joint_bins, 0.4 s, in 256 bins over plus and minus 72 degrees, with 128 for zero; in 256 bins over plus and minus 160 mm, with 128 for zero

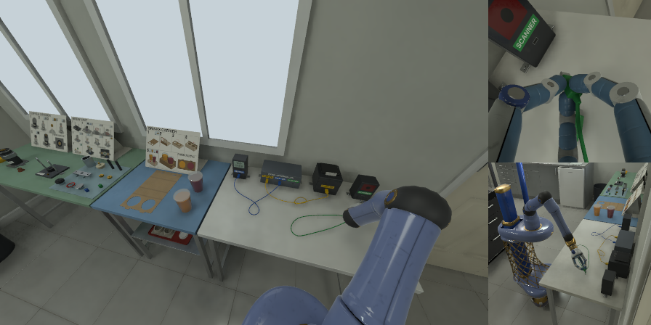R joints 31 50 10 106 31 -38 128, 631 -318 82, 63 -56 -53, -67 -5 -74, 6, tips 0 -13 148, 11 2 144, -9 2 144. Torso joints 543. Base. Camera 25 169 780, 77 16 -62, 20 -98 0

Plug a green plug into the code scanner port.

125 131 120 124 112 128 117 0 128 128 128 128 128 128 128 128 128 128 128 128 128
